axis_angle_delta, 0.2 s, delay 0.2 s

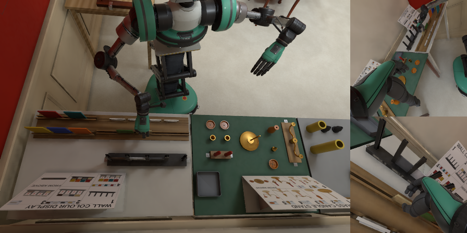R 487 -299 55, 0 -1 -100, 97 -26 0, 26, tips 15 26 124, 24 68 125, 7 66 125, -10 40 66, -21 39 60. L 346 333 308, 0 -1 -100, -58 81 -1, 90, tips 15 6 125, 21 -99 125, 4 -99 125, -12 -100 122, -28 -100 105. Base. Camera 788 -321 1083, -31 18 -93, 26 96 10

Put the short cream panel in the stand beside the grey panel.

right position: 0.0 0.0 -1.7; rotation: 0.40 -0.84 0.36 0.1; gripper: 1.4; thumb: 0.0 0.5 0.0; index: 0.0 -0.5 0.0; middle: 0.0 -0.8 0.0; ring: 0.0 0.0 0.0; little: 0.0 0.0 0.0
left position: 0.0 0.0 0.0; gripper: 9.0; thumb: 0.0 0.0 0.0; index: 0.0 0.0 0.0; middle: 0.0 0.0 0.0; ring: 0.0 0.0 0.0; little: 0.0 0.0 0.0
base: 0.0 0.0 0.0
